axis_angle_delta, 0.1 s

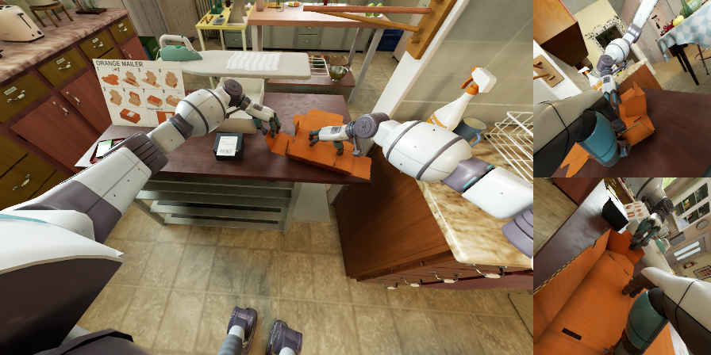R 832 -54 21, 34 -3 -94, 18 98 3, 119, tips 21 -14 151, 30 124 155, 6 130 155. L 803 201 55, 6 -38 -92, 3 93 -38, 0, tips 22 -41 152, 30 -61 152, 6 -62 153. Base. Head 18 55. Camera 173 23 625, 55 18 -82, 31 -95 0

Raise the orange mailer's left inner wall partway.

right position: 0.0 -0.4 -2.5; rotation: -0.62 0.54 0.57 1.3; gripper: 10.5; thumb: 0.4 0.4 0.1; index: 0.5 -1.2 0.3; middle: 0.0 0.0 0.0
left position: 0.3 -0.2 -0.2; rotation: 0.03 1.00 0.04 0.3; gripper: 0.0; thumb: 0.1 -0.7 -0.2; index: 0.0 0.2 -0.1; middle: 0.0 0.3 0.0
base: 0.0 0.0 0.0
